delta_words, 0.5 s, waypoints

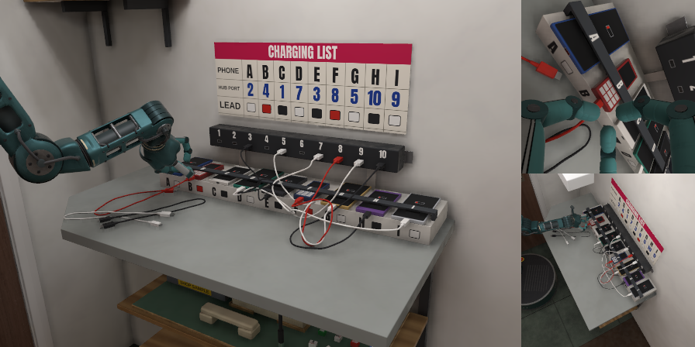R -215 401 1236, 41 62 67, 90 -40 -18, 22, tips 0 -19 137, 16 9 136, -17 10 136. Base. Camera 491, -1 33 95, 100 3 0

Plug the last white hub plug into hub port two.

R left 35 up 10 near 57 tipnear 4 cw 28 tipleft 9 close 1t500500500i500500500m500500500 B500500500
